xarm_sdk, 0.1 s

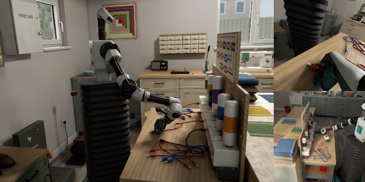R 210 -480 -4, -39 5 -92, 10 99 1, 8, tips 18 30 106, 18 63 108, 6 43 74, -10 40 66, -22 39 60. Base. Camera -334 -1757 593, 31 93 -22, 95 -32 -4
arm.set_servo_cartesian([210.1, -479.9, -4.0, 179.2, -23.4, 174.3])
arm.set_gripper_position(72)
arm.move_thumb(18.1, 30.1, 105.9)
arm.move_index(17.7, 63.1, 107.8)
arm.move_middle(6.1, 43.3, 74.1)
arm.move_ring(-9.8, 40.2, 66.2)
arm.move_little(-21.5, 38.9, 59.7)
base.move(0.0, 0.0, 0.0)

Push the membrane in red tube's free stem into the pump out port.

arm.set_servo_cartesian([209.5, -479.0, -5.7, 179.1, -23.5, 174.2])
arm.set_gripper_position(28)
arm.move_thumb(17.8, 32.7, 106.7)
arm.move_index(18.3, 58.3, 107.8)
arm.move_middle(5.8, 43.4, 74.5)
arm.move_ring(-9.9, 40.1, 66.6)
arm.move_little(-21.4, 39.0, 59.7)
base.move(0.1, 0.0, 0.0)
